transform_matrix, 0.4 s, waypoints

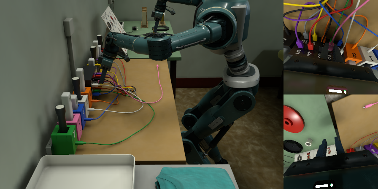R 433 -330 180, 22 3 -98, -15 99 0, 26. L 552 314 89, 33 8 -94, -25 97 0, 16. Base. Camera 24 1534 638, 24 -87 -43, -97 -25 -2
right matrix: -0.965 -0.149 0.218 0.433 -0.146 0.989 0.030 -0.330 -0.220 -0.003 -0.976 0.180; gripper: 0.026
left matrix: -0.910 -0.247 0.333 0.552 -0.234 0.969 0.081 0.314 -0.343 -0.004 -0.939 0.089; gripper: 0.016
base: 0.000 0.000 0.000

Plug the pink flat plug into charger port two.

right matrix: -0.965 -0.149 0.218 0.433 -0.146 0.989 0.030 -0.330 -0.220 -0.002 -0.976 0.180
left matrix: -0.910 -0.249 0.333 0.552 -0.235 0.969 0.082 0.315 -0.343 -0.004 -0.939 0.089; gripper: 0.000
